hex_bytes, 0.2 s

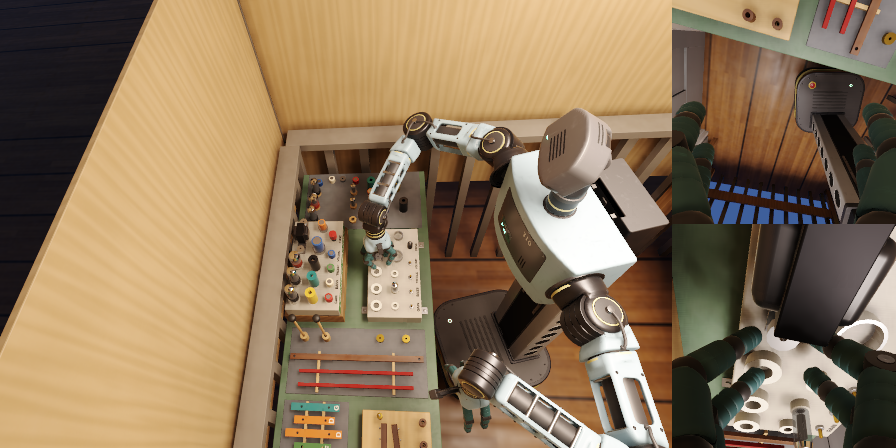R -9 1279 625, 5 98 -21, 97 0 22, 32, tips 19 -24 131, 19 24 131, -19 24 131, -19 -24 131. L 168 1056 167, 0 100 0, -19 0 98, 112, tips 19 66 131, 19 -66 131, -19 -66 131, -19 66 131. Base. Camera 2176, -10 85 51, 99 12 0

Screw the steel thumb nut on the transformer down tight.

7FE7F580581A800886B78800800800800800800800800800800800800800800800800800800000800800800800800800800800800800800800800800800
